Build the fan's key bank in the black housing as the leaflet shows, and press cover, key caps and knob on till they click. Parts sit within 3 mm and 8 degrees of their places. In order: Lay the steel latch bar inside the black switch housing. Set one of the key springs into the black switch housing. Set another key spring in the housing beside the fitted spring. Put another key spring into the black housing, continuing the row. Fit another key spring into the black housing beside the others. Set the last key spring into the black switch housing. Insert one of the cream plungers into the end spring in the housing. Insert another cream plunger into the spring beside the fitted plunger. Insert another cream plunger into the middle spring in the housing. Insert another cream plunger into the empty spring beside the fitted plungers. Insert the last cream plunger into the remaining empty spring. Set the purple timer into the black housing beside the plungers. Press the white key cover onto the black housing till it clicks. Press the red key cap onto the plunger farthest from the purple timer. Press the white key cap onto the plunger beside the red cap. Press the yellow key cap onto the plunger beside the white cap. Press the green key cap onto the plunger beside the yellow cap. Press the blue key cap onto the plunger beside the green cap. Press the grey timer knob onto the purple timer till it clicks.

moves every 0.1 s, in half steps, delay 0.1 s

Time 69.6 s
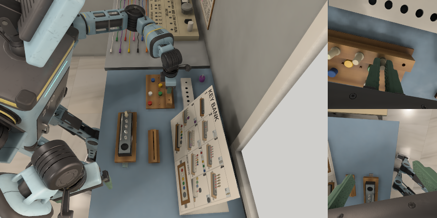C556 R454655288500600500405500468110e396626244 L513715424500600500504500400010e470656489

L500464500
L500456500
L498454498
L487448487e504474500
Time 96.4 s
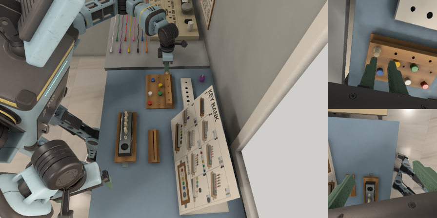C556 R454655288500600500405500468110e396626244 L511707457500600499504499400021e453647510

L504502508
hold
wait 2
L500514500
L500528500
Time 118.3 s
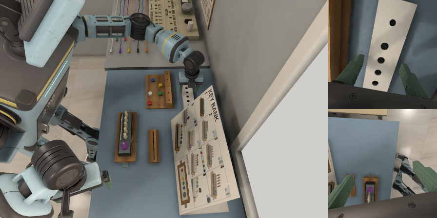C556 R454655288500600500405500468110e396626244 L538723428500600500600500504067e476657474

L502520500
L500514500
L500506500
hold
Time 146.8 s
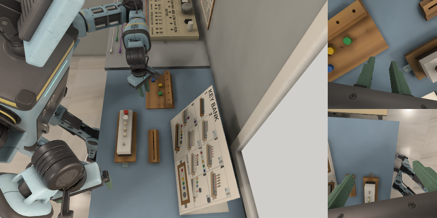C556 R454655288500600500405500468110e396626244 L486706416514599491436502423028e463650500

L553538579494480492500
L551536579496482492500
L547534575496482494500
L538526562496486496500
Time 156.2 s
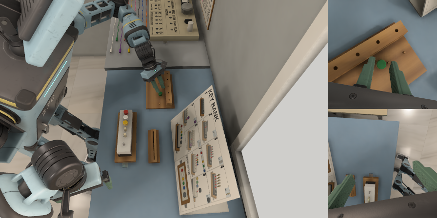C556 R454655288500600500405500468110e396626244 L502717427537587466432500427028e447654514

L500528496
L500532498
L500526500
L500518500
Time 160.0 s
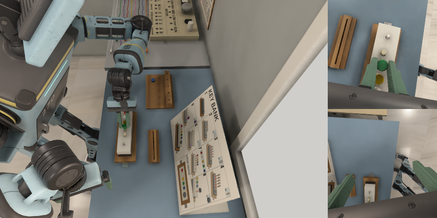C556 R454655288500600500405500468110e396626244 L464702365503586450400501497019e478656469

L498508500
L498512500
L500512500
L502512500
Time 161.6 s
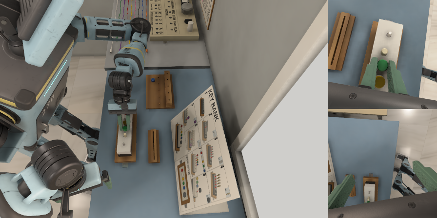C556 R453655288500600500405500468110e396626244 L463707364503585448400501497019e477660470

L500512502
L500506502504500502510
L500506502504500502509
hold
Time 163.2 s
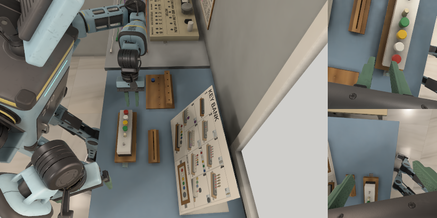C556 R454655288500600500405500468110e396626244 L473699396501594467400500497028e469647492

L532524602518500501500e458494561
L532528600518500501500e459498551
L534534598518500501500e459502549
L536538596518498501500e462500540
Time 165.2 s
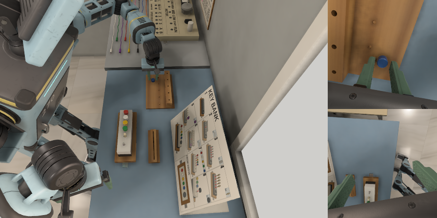C556 R454655288500600500405500468110e396626244 L492724451500600500400500497028e449650513

L500512500
L500506500
hold
hold
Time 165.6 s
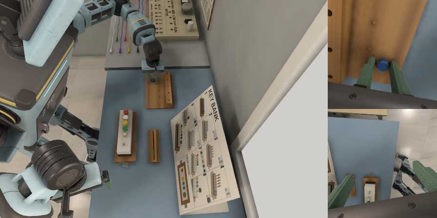C556 R454655288500600500405500468110e396626244 L492726451500600500400500497028e449651513

L500500500500500500472
hold
hold
hold
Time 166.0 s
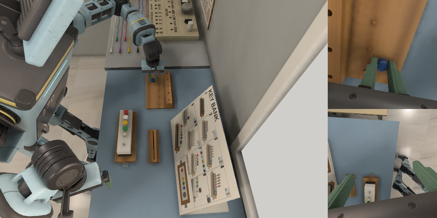C556 R454655288500600500405500468110e396626244 L492726451500600500400500497020e449651513

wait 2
L500478500e500486502
L498454496
L495444482
L490444463
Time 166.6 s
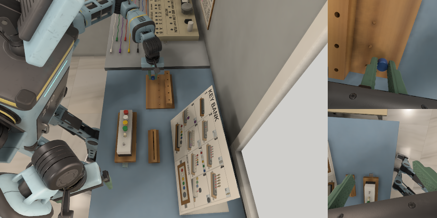C556 R454655288500600500405500468110e396626244 L492718450500600500400500497020e449647513

L482450435
L475456413
L472462401e557490449
L472466401e560488436
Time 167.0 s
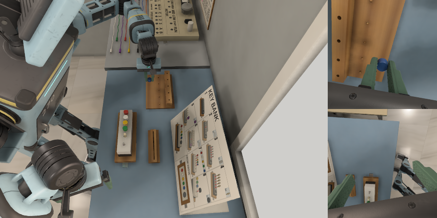C556 R454655288500600500405500468110e396626244 L487708432500600500400500497020e459646505

L470468402e558490432
L470470400e556492427
L470470400e553490419
L468470402e549488413
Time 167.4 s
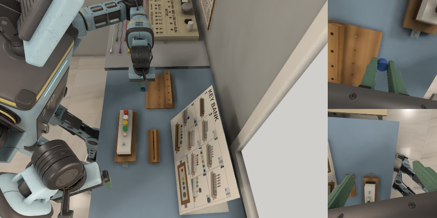C556 R454655288500600500405500468110e396626244 L480701410500600500400500497020e472643488

L466472402e543488409
L464474402e536488404
L466476398e530488398
L468484398e524492394
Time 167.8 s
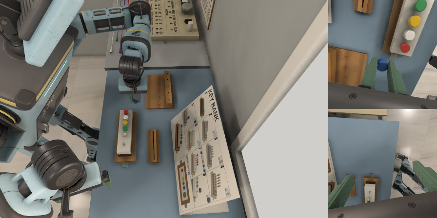C556 R454655288500600500405500468110e396625244 L472695388500600500400500497020e480641466

L472490397e516494395
L472498397e508498393
L474508403
L479524415
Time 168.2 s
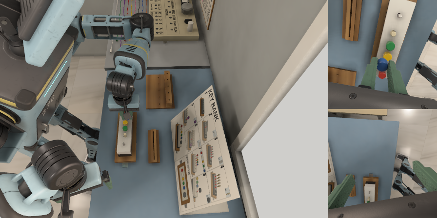C556 R454655288500600500405500468110e396626244 L466695366500600500400500497020e482640442

L487536445
L494542474
L500528494
hold
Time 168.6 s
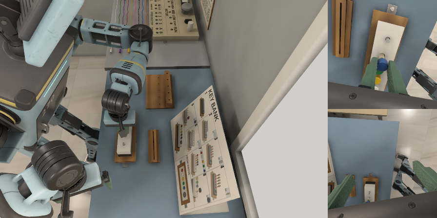C556 R454655288500600500405500468110e396626244 L464702358500600500400500497020e481645434

hold
hold
L500508500
L502514502
L502514502
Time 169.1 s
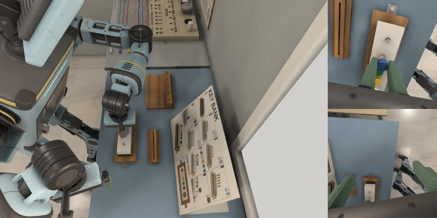C556 R454655288500600500405500468110e396626244 L464703358500600500400500497020e481646435

L500512500
L500512500
L500512500
L500508500
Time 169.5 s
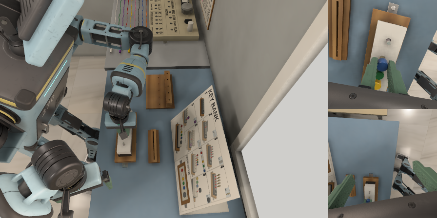C556 R454655288500600500405500468110e396626244 L464706358500600499400500497020e481647435

hold
L500500500
hold
L500502500
L500508500
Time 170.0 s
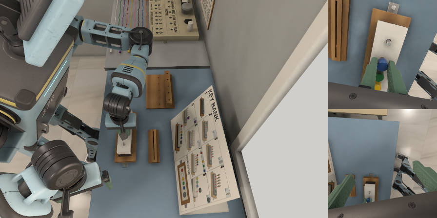C556 R454655288500600500405500468110e396626244 L464707358500600499400500497020e481647435

L500514500
L500516500
L500520500
hold
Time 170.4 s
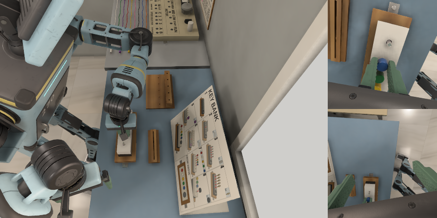C556 R453655288501600500405500468110e396626244 L464708358501600499400501497020e481648435

L500520502
hold
hold
L500510502
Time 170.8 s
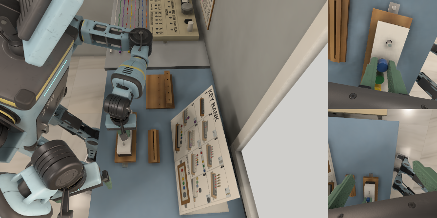C556 R453655288500600500405500468110e396626244 L464708358501600499400501497019e481648435

L500506502500500500510
L500504502500500500509
L500502500e500494496
hold
L500494500
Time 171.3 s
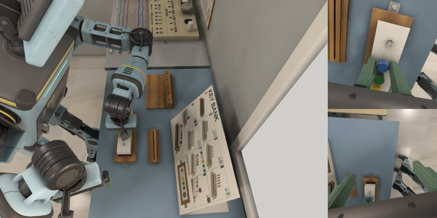C556 R454655288500600500405500468110e396626244 L464709358501600499400501497028e481648435

L500476500
L502456502500500500515
L513450509498494498500
L531454520496486494500
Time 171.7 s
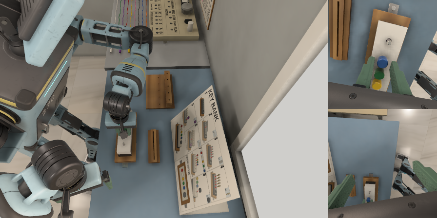C556 R454655288500600500405500468110e396626244 L465702359501600499400501496043e482644436

L556470539494478492500
L577488553491474490500
L588504559491474490500e501498580
L590514559489474491500e497502578
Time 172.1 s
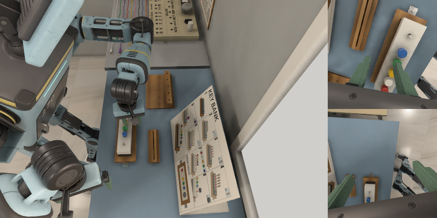C556 R454655288500600500405500468110e396626244 L478697368508600494402506479043e482642451

L590520561489472491500
L588522561489472491500
L588524561489472491500
L586526561488474493500
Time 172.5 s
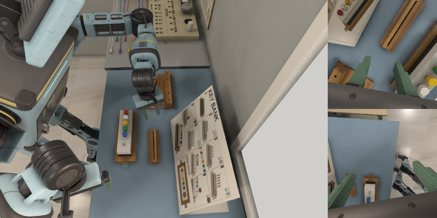C556 R454655288501600500405500468110e396626244 L498701381516598488409510459043e480645467

L588526559488474493500
L588526559487472491500e483514549
L588526559485472491500e483512543
L588526559486474493500
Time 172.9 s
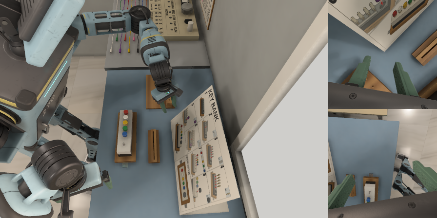C556 R454655288500600500405500468110e396626244 L517707394525595483421510440043e476649478

L589526555486474493500
L593528549486474493500
L596528538486474493500
L600528528488474493500
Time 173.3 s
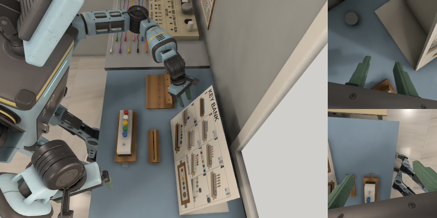C556 R454655288500600500405500468110e396626244 L538713406533592478435506425043e474654480

L601526512487476491500e513518457
L596526500487478491500e517518445
L578522489490482495500e517516441
L555514485494488496500
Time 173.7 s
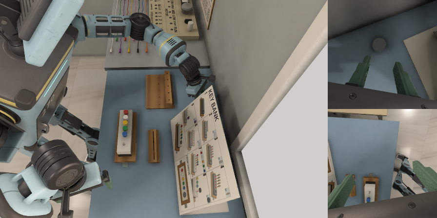C556 R454655288500600500405500468110e396626244 L557718409541588476448502415043e477657473

L531502488498494496500
hold
hold
hold
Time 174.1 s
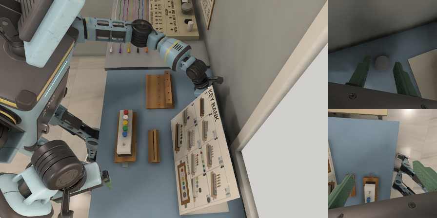C556 R454655288500600500405500468110e396626244 L565720407544587476452500412043e479659465

L502510496
L504520492
L502526494
L500524498
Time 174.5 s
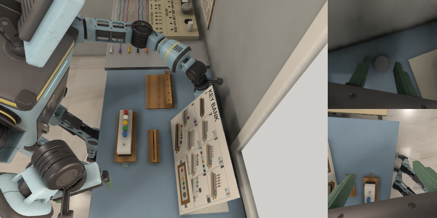C556 R454655288500600500405500468110e396626244 L565723406544587476452500412043e479661463

L500520500
L500510500
L500506500
hold
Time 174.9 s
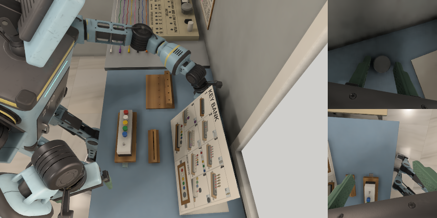C556 R454655288500600500405500468110e396626244 L565726406544587476452500412043e478662462

hold
L500500500500500500460
L500500500500500500460
L500500500500500500462
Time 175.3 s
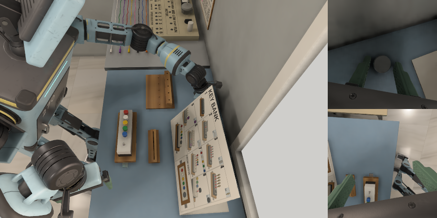C556 R454655288500600500405500468110e396626244 L565727406544587476452500412032e478662462

hold
hold
hold
L496478500500502500500
L488454503500504500500
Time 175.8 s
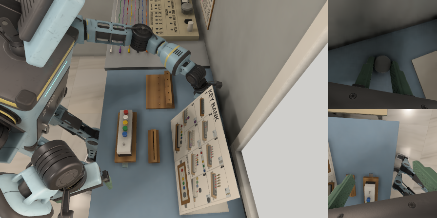C556 R454655288500600500405500468110e396626244 L565725406544587476452500412031e478662463

L465442510500510500500
L435446512502516502500
L414452507502520502500e479470579
L404460496502520502500e476472570
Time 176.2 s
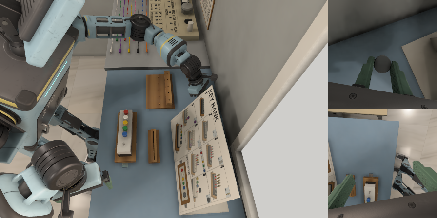C556 R454655288500600500405500468110e396626244 L552713408541587473443501418031e475656478

L401468480500520502500e479480553
L404470466500520502500
L407474453502518502500
L413474445500516502500
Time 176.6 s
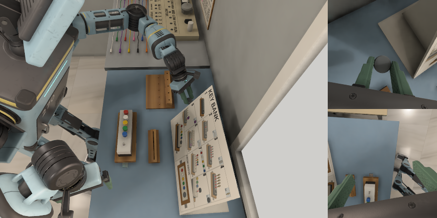C556 R454655288500600500405500468110e396626244 L531706401537587468432502427031e472652486

L414474437500514500500
L418474435500514500500
L420476433500514500500e514490473
L420480433500512500500e518488465
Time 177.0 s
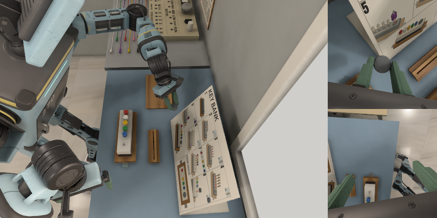C556 R454655288500600500405500468110e396626244 L513701387533587464425502434031e474651482

L422480431500512500500e519492457
L422480431498510500500e519496451
L422482431498510500500e519496445
L422484433500508500500e518496437
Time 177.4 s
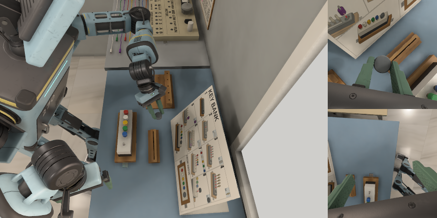C556 R454655288500600500405500468110e396626244 L495696372531587461420502440031e478649472

L420486433500508500500e518496431
L418488433498508500500e514498427
L418494435498506500500e511502423
L420502439498504500500
